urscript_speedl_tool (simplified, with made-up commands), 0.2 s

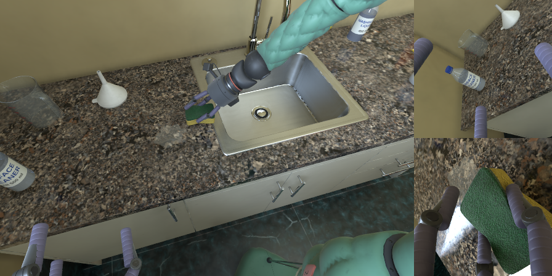R -53 551 466, -75 66 -9, 23 38 90, 53. L -174 300 44, -35 17 92, 89 35 27, 102. Camera 1524, -2 84 55, 100 3 0

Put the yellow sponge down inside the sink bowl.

right: speedl(in_tool([-0.015, 0.033, -0.045, 0.00, 0.00, 0.00]), a=5)
right: rq_move(125)
left: speedl(in_tool([0.001, 0.002, 0.000, 0.00, 0.00, 0.00]), a=5)
left: rq_move(0)
